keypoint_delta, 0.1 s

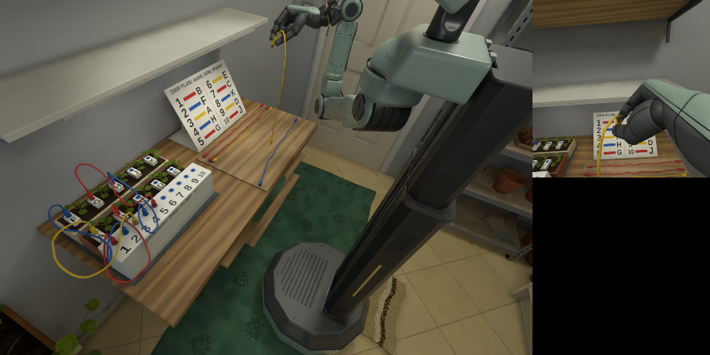R 64 314 997, -64 70 -32, -65 -26 71, 1, tips 20 42 149, 21 71 150, 8 54 77, -13 51 69. Base. Camera 1613, 6 72 69, 100 -9 0

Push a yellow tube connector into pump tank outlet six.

R505498497497498504503500498t502508498i501493498m500500500r500500500 B462500500
